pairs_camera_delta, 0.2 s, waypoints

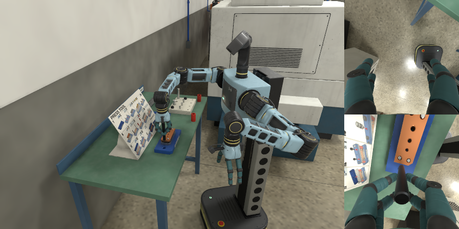R -49 101 1379, 5 88 48, 100 -6 0, 12, tips 19 -14 130, 19 14 130, -19 6 128, -19 -5 128. L 228 224 964, 3 88 47, -17 -46 87, 112, tips 19 66 131, 19 -66 131, -19 -66 131, -19 66 131. Base. Camera 1738, -3 -88 -47

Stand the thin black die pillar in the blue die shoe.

R: position x=-2 y=+38 z=-1 rotation rx=+0.0 ry=+0.7 rz=+1.3 grip=-12 thumb thumb_x=+0 thumb_y=+14 thumb_z=-6 index index_x=+0 index_y=-23 index_z=-11 middle middle_x=+0 middle_y=-14 middle_z=-8 ring ring_x=+0 ring_y=+14 ring_z=-8 | L: position x=+0 y=+0 z=+0 | base forward=+0 left=+0 turn_left=+0.0
